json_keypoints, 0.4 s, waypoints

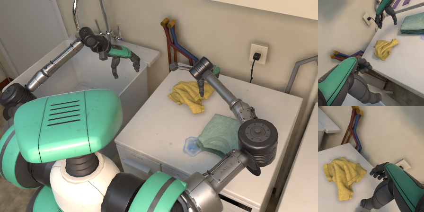R 649 -45 994, 10 2 -99, 97 21 10, 72, tips 15 3 125, 21 91 126, 4 91 125, -12 91 122, -27 89 109. L 551 250 1036, 0 -1 -100, -81 58 0, 72, tips 15 -3 124, 21 -91 125, 4 -91 125, -12 -92 121, -28 -93 108. Base. Camera -195 -414 1831, 57 40 -71, 50 -86 -9
{"right": {"points": [636.9, -47.8, 1113.9, 603.7, -55.0, 989.9, 693.7, -35.9, 999.1], "thumb": [14.8, 3.3, 124.7], "index": [20.9, 90.6, 125.7], "middle": [4.2, 90.9, 125.3], "ring": [-12.2, 91.1, 121.5], "little": [-26.9, 89.4, 109.0]}, "left": {"points": [550.7, 250.7, 1155.7, 513.2, 276.8, 1035.5, 588.6, 223.2, 1035.9], "thumb": [14.8, -3.3, 124.4], "index": [20.9, -90.7, 125.4], "middle": [4.2, -90.8, 125.2], "ring": [-12.2, -91.6, 121.4], "little": [-27.7, -93.0, 107.8]}, "base": [0.0, 0.0, 0.000]}

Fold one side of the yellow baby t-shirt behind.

{"right": {"points": [633.9, -43.4, 1093.2, 601.0, -51.5, 970.2, 685.0, -30.5, 977.0], "thumb": [14.9, 8.0, 124.7], "index": [20.9, 86.3, 125.7], "middle": [4.2, 86.5, 125.3], "ring": [-12.2, 86.8, 121.5], "little": [-28.1, 89.4, 109.1]}, "left": {"points": [552.1, 251.8, 1154.6, 514.4, 277.9, 1034.4, 589.8, 224.2, 1034.7], "thumb": [15.0, -3.0, 124.4], "index": [20.8, -90.2, 125.3], "middle": [4.2, -91.2, 125.2], "ring": [-12.2, -91.4, 121.4], "little": [-27.7, -93.8, 107.6]}, "base": [1.8, 3.1, 0.000]}
